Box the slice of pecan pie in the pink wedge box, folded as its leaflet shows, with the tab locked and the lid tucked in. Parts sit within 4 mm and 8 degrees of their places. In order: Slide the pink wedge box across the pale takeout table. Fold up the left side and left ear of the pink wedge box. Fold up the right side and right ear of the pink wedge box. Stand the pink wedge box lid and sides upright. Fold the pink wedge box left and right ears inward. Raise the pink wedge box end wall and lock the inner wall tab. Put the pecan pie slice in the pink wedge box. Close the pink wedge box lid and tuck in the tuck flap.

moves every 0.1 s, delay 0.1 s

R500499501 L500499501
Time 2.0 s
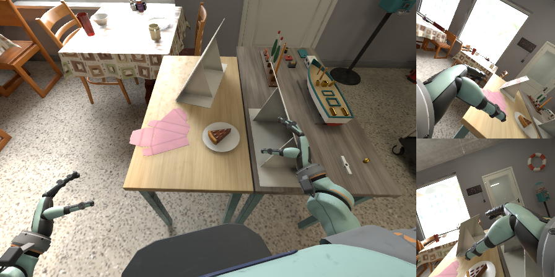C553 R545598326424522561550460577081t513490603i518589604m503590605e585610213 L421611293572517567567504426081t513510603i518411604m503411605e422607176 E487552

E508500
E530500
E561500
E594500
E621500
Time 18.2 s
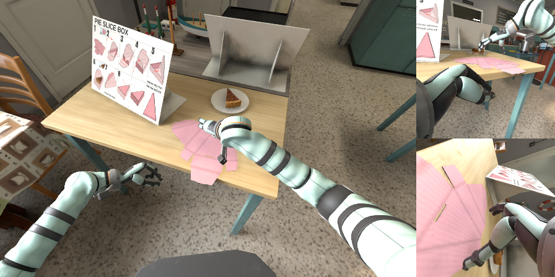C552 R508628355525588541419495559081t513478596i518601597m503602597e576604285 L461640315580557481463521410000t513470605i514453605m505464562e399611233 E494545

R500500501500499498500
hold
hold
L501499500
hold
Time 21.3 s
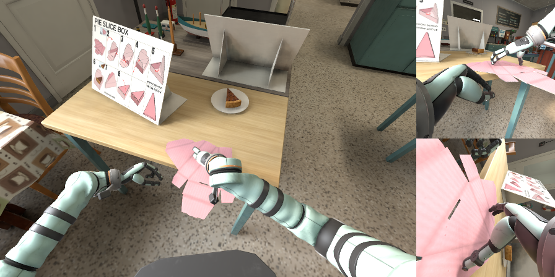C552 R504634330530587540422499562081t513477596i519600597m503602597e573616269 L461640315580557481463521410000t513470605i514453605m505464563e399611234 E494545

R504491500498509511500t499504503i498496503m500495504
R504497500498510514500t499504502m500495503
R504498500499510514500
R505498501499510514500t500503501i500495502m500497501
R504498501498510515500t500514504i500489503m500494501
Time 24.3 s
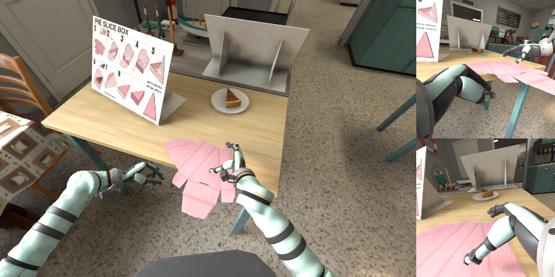C552 R511631332433558547553492585081t513483600i518595601m503596602e572624233 L465640317580557481463521410000t513470605i514453605m505464563e401613236 E494545

R501510499 L531495498
R501504499 L521487497
R500502499500500500500 L508480500
Rt497501500m498499501 L506479501
Rt495501500 L509482501
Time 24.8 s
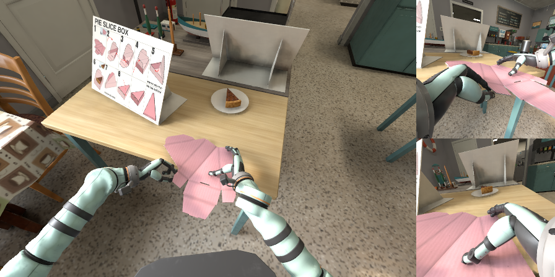C552 R512635332433557547553493585081t517483600i518595601m505597601e572624232 L475634318580557481464521409000t513469605i514454605m505464563e402612239 E494545

L512486504498501502500i499498501
Rm498498501 L515489507496502504500i499496501
Rt493501500m498497501 L518491511495502505500i499496501
Rm497497501 L520492513494502505500t500499500
Rt492501500 L520493511494503505500
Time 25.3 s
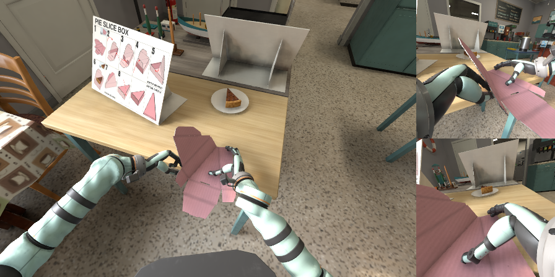C552 R512635332433557547553493585081t517483599i518595601m505597602e572624232 L482629321576560477461515409000t512470605i513452605m505464563e401610247 E494545

Rm497497501 L519493507495502505500
Rt492502500m497496501 L516494501495502505500t503498500i500501500
L513496495495502505500t504498500
Rt492502500 L510498493
Rt492503501 L508500494t504499500
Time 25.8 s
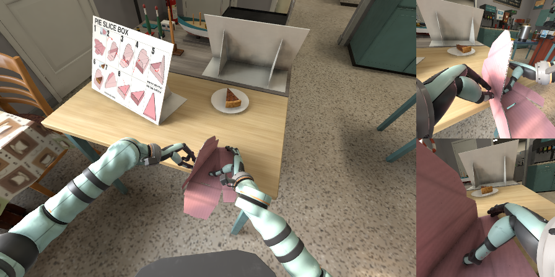C552 R511635332433557547553492584081t514483599i518595601m504597602e572624232 L490627323569564466456501410000t511469605i513452606m505464563e404605259 E494545

Rm496495502 L506500496
L502500498500499500500t502503500i500498500
L492499501500493500500t501510500i499493500e498505489
Rm496495501 L483499504500486499500t501518500i499487500
Rm496495501 L480502501500484499500t500524499i499483500
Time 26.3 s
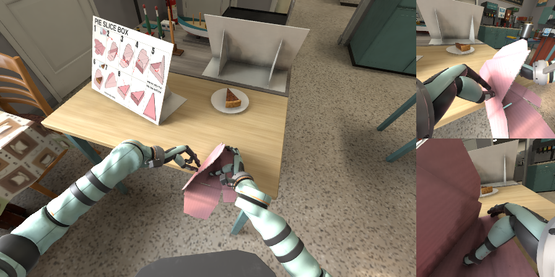C552 R511635332433557547553492584081t514483600i518595601m504597602e571624232 L490627322571564471463500407004t514472604i513448606m505464563e403608255 E494545

Rt492504500m496494501 L480504497500483499500t500524498i500485500
L481506493500483499500t499519497
L482508490500483499500t500511498
L482508490500483499500t500504499
L484506490500484499500t501499501
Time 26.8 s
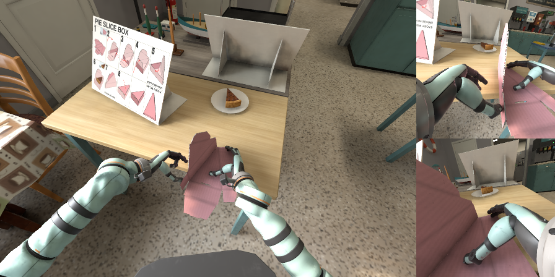C552 R511635332433557547553492585081t514484600i518595601m503596602e572624232 L480630321578562493491500400039t514499602i513432606m505464563e402612240 E494545

Rt493503501m497494502 L496500491500490499500t500495501
L508494492500496500500t499493501
Rt494502501 L514492494t499493501
L516493496t500494501
L516494500t500495501
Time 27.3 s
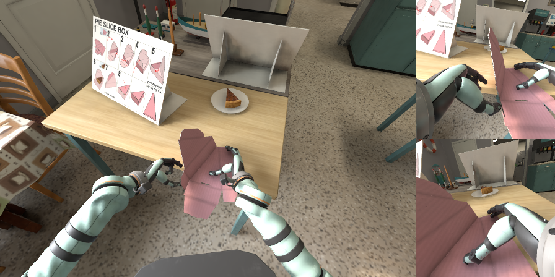C552 R511634332433557547553492584081t514483600i518595601m503595602e571624232 L480629317579561505507500400033t512493604i513431606m505464563e409618230 E494545

L516494505t501496501
Rt495502500 L513496510t501496500
L510497514
L506498515
Rm496495501 L503500515
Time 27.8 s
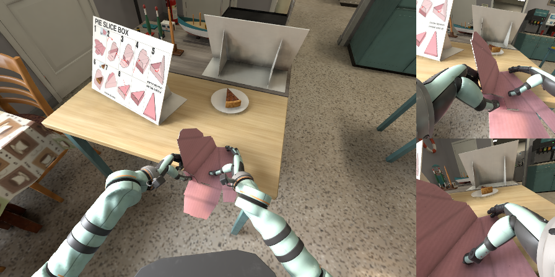C552 R511635332433557548553492584081t514483600i518595601m504595602e571624232 L487628321579561505506500400029t512489604i513431606m505464562e415619237 E494545

Rt495502500 L500500514
L498500509
L498498495t501499501
L498496483
Rt496502500 L489498478t500500501
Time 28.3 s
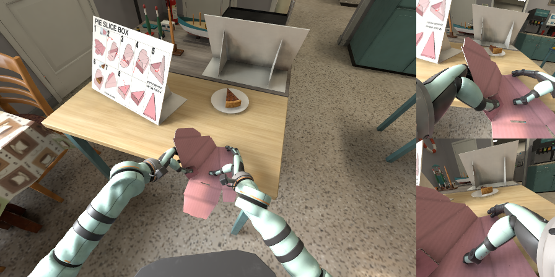C552 R511635332433557548553492584081t514484600i518595601m504595602e571624232 L487628325579561505507500400028t513488604i513431606m505464562e415619239 E494545

Rm496495501 L481500478t500501500m501499500
Rt496501500 L485501484
L493500492
L498499498t499501500
Lm499500500
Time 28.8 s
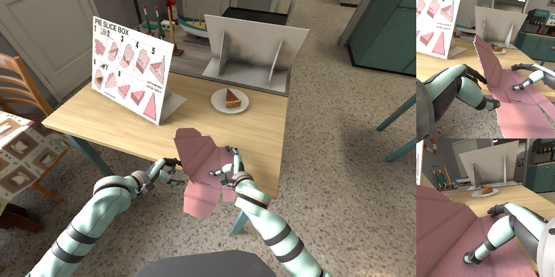C552 R511635332433557548553492585081t515484600i518595601m504595602e572624232 L480628316579561505507500400030t513489605i513431606m506463562e408618229 E494545

hold
L500499499
L499498498500501501500t500498500i500503500
Rt497500500 L492493490501505505500t500496499i500504499
R500500499t497502501i500498501m498495502 L487487482502509510500t501486498i501514498m500500498
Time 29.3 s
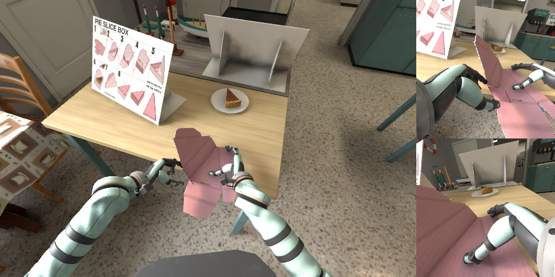C552 R511635332433557548553492584081t515484600i518595601m504595602e571624232 L480628315578562505506500400030t513490605i513432606m505463562e408617229 E494545

R500489499t498507504i500493504m499492503 L495483482502511512500t500498500i500502500m500501500
R501477498t498510505i500489505m500488503e507499509 L508482486502512512500t500502500i500497500
R505478491501498500500t500511503i500488503m501490501e517497504 L520482490503512512500i499494501m500500501
R509487483502495499500t500511502i500489502m501490501 L527483494503512512500t500503500
R510492479502494499500i500490500m500488500 L528489503502512512500
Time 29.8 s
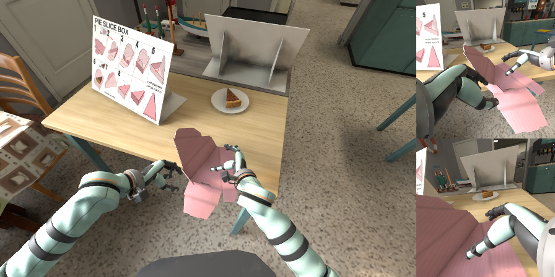C552 R513627329432557546551491586076t513495604i517583605m503583605e578623232 L482620307561579493484504401024t513486604i513435605m505464562e401611241 E494545

R510493479502495499500t500506500i500489500m500487500 L526497512502511512500
R510493480502495499500t500510500i500490500m500488500 L523504519502511512500
R509493480502494499500t500510500i500489500m500488501 L522508523502512512500
R509494479502494499500t500510500i500489500m500488500 L522509524503512512500
R510495479502495500500t500510500i500488500m500488500e525487488 L521510524503510511500
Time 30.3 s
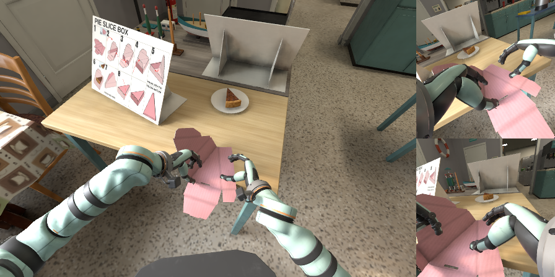C552 R518624318429557541541487590045t513508605i517566606m503564606e589618224 L495622316539591485461501408025t513487604i512434606m505463562e411606264 E494545

R511498480502495500500t500509500i500487500m500487500e525486488 L515519520502506507500
R511503481502494499500t500510500i500487500m500490500 L507528515
R511505481502494499500t500511500i500493500 L502524508
R511506481502495499500t500512499i500495499 L500514502
R511507481502495499500t501506498i500494498m500497499 L499508499
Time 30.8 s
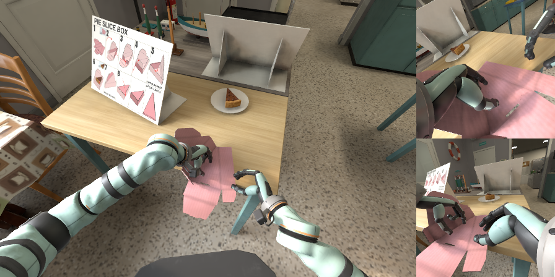C552 R523625308426557536533483593016t513521605i517550606m503549606e599611217 L500633324529594484454499411026t513487604i512434606m505463562e417606268 E494545

R511507482502495499500t502517494i499487495m500493497 L499506498
R512508482502495499500t500503500i500501500m500499500 L499507499
R511509484502495499500t499499502i501504502m500502501
R506511491t499497502i501504502 Li500501500
R500512498500499500500t501508497i500494498m500498499
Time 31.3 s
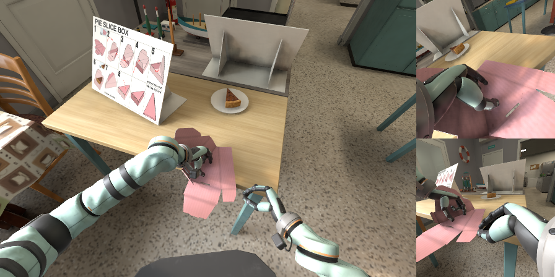C552 R530630298424557531523479595002t513531604i517546605m503546605e607603209 L500634325530594485454500411025t513487604i513434605m505463562e417606269 E494545

R498513500t500501500i500501500m500501500 Lt499501501
R498514501
R498514501
R496512502 Lt498501500
R485506507
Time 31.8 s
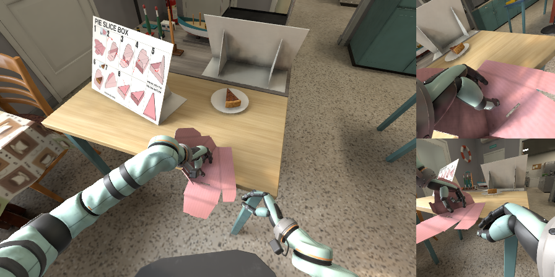C552 R529638298424557531522479595004t513532604i518547605m503548605e603605206 L500634325530594484454500411025t514487605i513434605m505463562e417606269 E494545

R475498512e489515519
R482487512 Li499500499
R494480509 Lt498500500
R496479507 Lt497500501i499500500
R494482507
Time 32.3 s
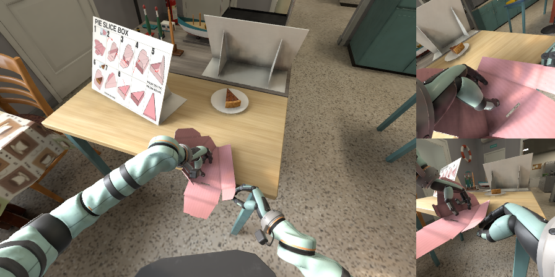C552 R522636303424557531523479595004t513531604i518546605m503548605e600610214 L500634325529594484454500411026t514487604i513434605m505463562e417606269 E494545

R492486510497499500500
R492489514494498499500 Lt497501500i499501500
R492491519493498499500i500503501
R491492521493498499500
R490493520493497499500 Lt497501500
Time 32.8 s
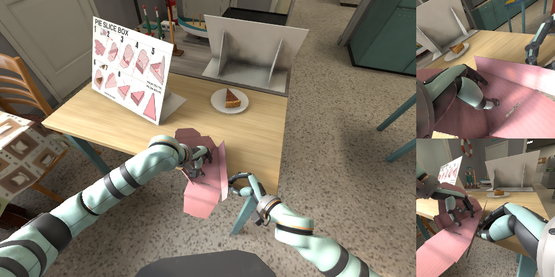C552 R518629309424560525520486597004t513531604i518546605m503548605e603611228 L500634325529594484454499411025t513487605i512434605m505463562e417606269 E494545

R489493518493497499500i501502501e501498539
R488495511492498499500i501502501e498499532 Li500501501
R488497503493498499500e495501522
R488498500496499499500e493503512
R490499500i500499499
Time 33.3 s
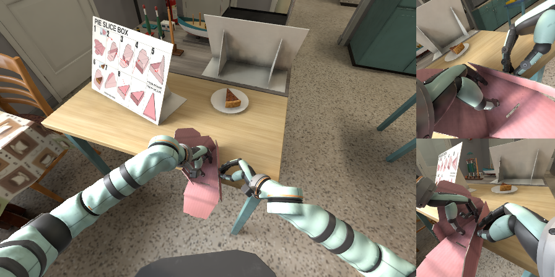C552 R512627316424564513516499599005t512532604i518549606m503548605e602611246 L500634325530594485454500411026t513487605i512435605m505463562e417606268 E494545

R493500500 Lt496501500
R498500499500501500500t502496500i499502499m500503500
R507500496500507500500t502489501i499508500m500508500 Lt496501500
R515500493501514501500t502481500i500513500m500513500 Li500500499
R517502489501517501500t501475499i500516500m500514500
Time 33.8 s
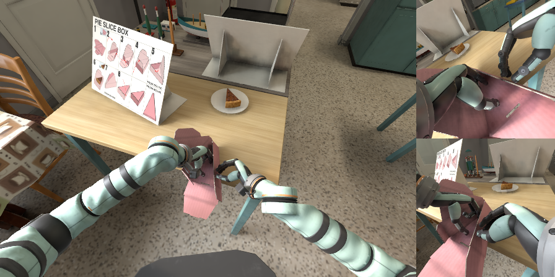C552 R511627315425564515520500598010t513529604i518551605m503551605e599613244 L500634325530594485454500411026t513487605i512435606m505463562e417606268 E494545

R515504486501517501500t501477498i500513500m500513500
R512506483501517501500t500482498 Li500499500
R510508482500518501500t501489498e475505454
R510508481500518501500t501496499 Lt495500500i500500501
R508506482501516501500t500501500
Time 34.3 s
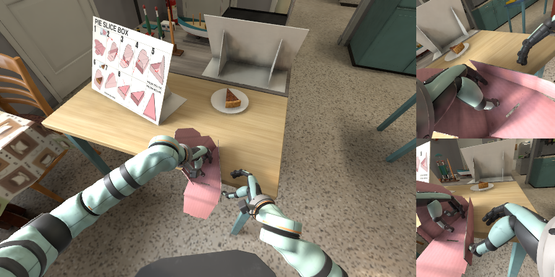C552 R519630309432562539550500587056t514500603i518568605m503568605e589618220 L500634325529594484454499411026t513487605i513434605m505463562e417606269 E494545

R500500491501510500500t499504501
R491493501t498506501
R487492506t499506500 Lt495502499
R486493507t500506500
R487494508t501505500e487507511
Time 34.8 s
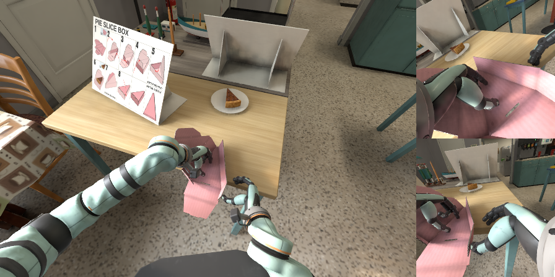C552 R517629306439561549563500578050t512506603i518568605m503568605e575620211 L500634325530594485454500411025t513487604i513434606m505463562e417606268 E494545

R489495511t501505500e492507517 Lt495501500
R494496514t501505500e496505519
R499497516t502504501e498504517
R504498515e501503514
R507500514t502503501e504502512
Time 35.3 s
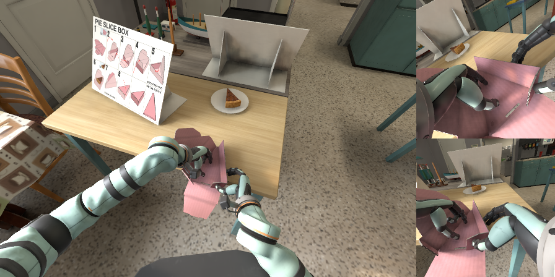C552 R514628312438561549563500578046t512510603i517568605m503568605e573622219 L500634325530594485454501411026t513487604i513434606m505463562e417607268 E494545

R508501511e505500508
R507501506e505499504 Lt494501500
R500498496e500499496
R493496485t500501500e494499488 Li500500499
R496498475t499500500e500496478
